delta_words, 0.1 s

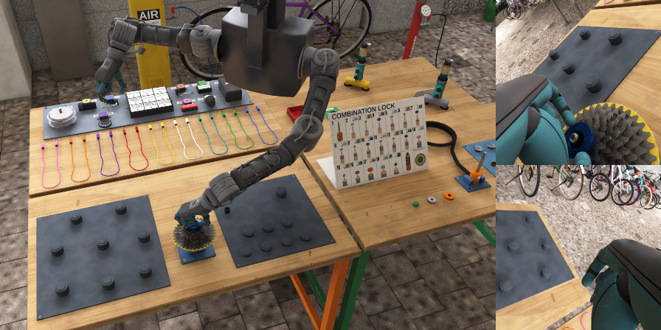R -457 921 1427, 0 100 1, -60 1 -80, 38, tips 15 11 114, 15 83 114, 6 44 74, -10 40 66. L -161 1184 1063, -1 100 -1, 100 1 -4, 21, tips 17 -21 107, 17 -71 107, 6 -45 63, -11 -43 56. Base. Camera 1303, 1 65 76, 100 -2 0

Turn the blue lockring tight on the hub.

R right 0 open 1t500500500i500500500m500500500r500500499 L down 1 ccw 14 open 4t500503500i500497500m500500500r500500500 B500500500
